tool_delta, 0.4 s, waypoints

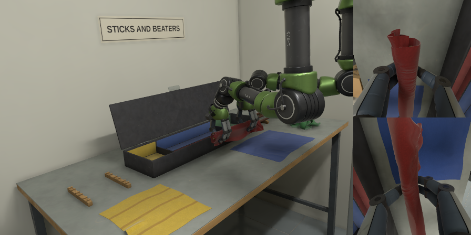R 301 384 1276, 2 100 -2, 69 -3 -72, 10, tips 0 -14 145, 12 13 146, -12 14 147. L 155 384 1139, 2 100 -2, -69 3 73, 0, tips 0 5 143, 12 -7 145, -12 -8 145. Base. Camera 1295, -2 24 97, 100 8 0

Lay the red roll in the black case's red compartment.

R501437485496500500490t500504499i500497499m500496499 L500564485504500500501t500496498i500503499m500503498 B500500500
